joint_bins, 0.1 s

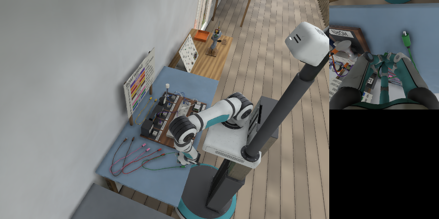R joints -53 78 127 56 -37 -32, 287 96 854, 37 -32 -87, 79 61 11, 8, tips 0 -11 145, 10 -3 144, 6 9 145, -6 12 145, -11 -5 146. Torso joints 954. Base. Camera 177 816 2196, 22 -62 -76, -93 -38 4

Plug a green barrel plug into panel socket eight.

121 132 126 132 123 130 0 128 128 128 128 128 128 128 128 128 128 128 128 128 128 128 128 128 128 128
